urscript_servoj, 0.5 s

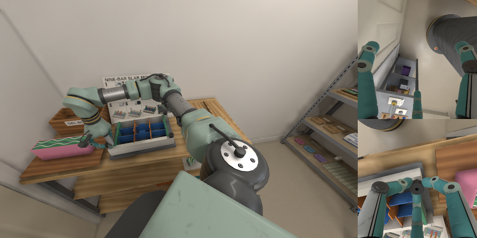R joints 92 37 -91 94 -124 109 -158, 531 -196 102, 0 0 -100, 100 1 0, 21, tips 0 -19 145, 15 9 145, -17 9 146. L joints 130 65 -93 127 -105 133 -72, 314 303 299, 0 0 -100, 0 -100 0, 142, tips 0 82 147, 71 -41 147, -71 -41 147. Torso joints 359. Base. Head -59 40. Camera 70 -72 553, 39 -65 -65, -85 -52 0
servoj([1.5973, 0.6484, -1.5911, 1.6455, -2.1662, 1.8967, -2.7633]) # right
rq_move(217) # right
set_thumb([0.000, -0.019, 0.145]) # right
set_index([0.015, 0.009, 0.145]) # right
set_middle([-0.017, 0.009, 0.146]) # right
servoj([2.2613, 1.1318, -1.6243, 2.2222, -1.8346, 2.3200, -1.2619]) # left
rq_move(0) # left
set_thumb([0.000, 0.082, 0.147]) # left
set_index([0.071, -0.041, 0.147]) # left
set_middle([-0.071, -0.041, 0.147]) # left
set_torso([0.359])
set_base([0.000, 0.000, 0.0000])
set_head([-1.0245, 0.7047])

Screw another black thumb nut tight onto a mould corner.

servoj([1.5841, 0.6481, -1.5930, 1.6455, -2.1711, 1.8841, -2.7564]) # right
rq_move(244) # right
set_thumb([0.000, -0.008, 0.141]) # right
set_index([0.002, 0.002, 0.138]) # right
set_middle([-0.002, 0.000, 0.137]) # right
set_base([0.000, 0.000, 0.0002])
